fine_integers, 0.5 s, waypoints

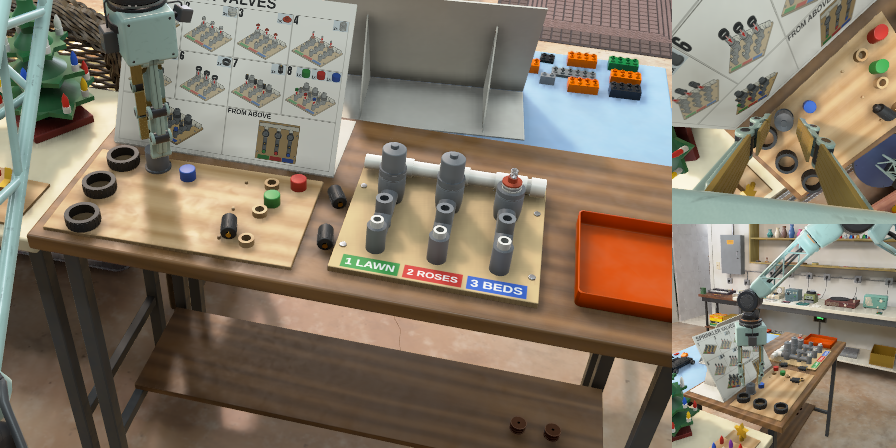R 952 -159 876, 0 0 -100, -97 -26 0, 53. Base. Camera -273 -190 1662, 75 -18 -63, -21 -98 3
95181,-15902,87583,-24874,19127,39,5251,0,0,0

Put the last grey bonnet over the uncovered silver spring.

95201,-15904,84893,-24863,19119,-8,5251,13,18,-2
